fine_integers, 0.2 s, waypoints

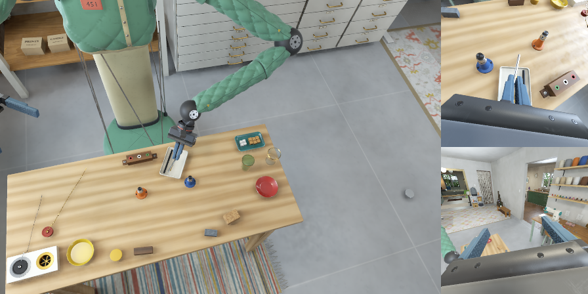R 668 -225 669, 55 83 -7, 82 -52 25, 110. L 529 142 84, 54 -42 -73, -62 -79 0, 5. Camera 1116 52 1292, -43 21 -88, 27 96 9
66849,-22529,66890,-16308,-11518,-17391,11000,52855,14218,8433,25666,-8913,10235,494

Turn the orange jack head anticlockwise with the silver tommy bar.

66887,-22522,66866,-16314,-11518,-17379,11000,54611,12215,8887,24447,-10834,9763,23
